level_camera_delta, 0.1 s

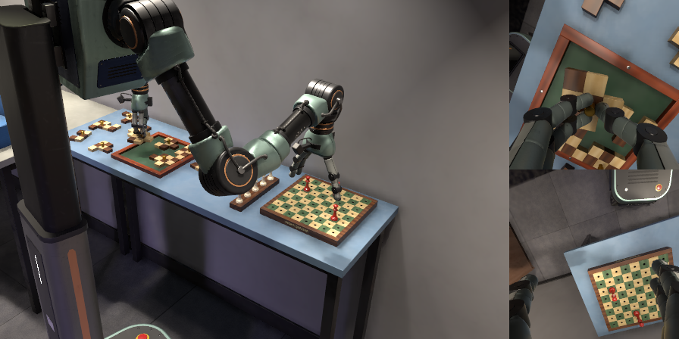R 174 684 1145, 0 100 0, -64 0 77, 126, tips 0 -75 146, 12 74 147, -12 74 147. L -383 828 1716, -2 100 -6, 16 6 98, 1, tips 0 9 145, 12 -9 147, -12 -9 147. Base. Camera 919, 1 49 87, 100 -3 0

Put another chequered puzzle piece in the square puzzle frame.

R500500500 L482511487500533500499t500496499i500503499m500503499 B500500500
